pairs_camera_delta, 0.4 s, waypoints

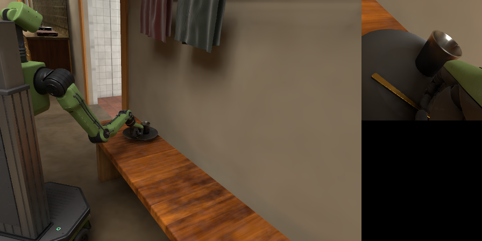R -307 118 1750, -8 92 37, 65 -24 72, 0, tips 17 35 107, 18 56 108, 6 44 68, -10 41 60. Camera 796, 7 -93 -37

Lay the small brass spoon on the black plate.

position x=+0 y=+1 z=+0 rotation rx=-0.1 ry=+0.3 rz=-0.1 grip=+2 thumb thumb_x=+0 thumb_y=-2 thumb_z=+0 index index_x=+0 index_y=+2 index_z=+0 middle middle_x=+0 middle_y=+0 middle_z=-1 ring ring_x=+0 ring_y=+0 ring_z=+0
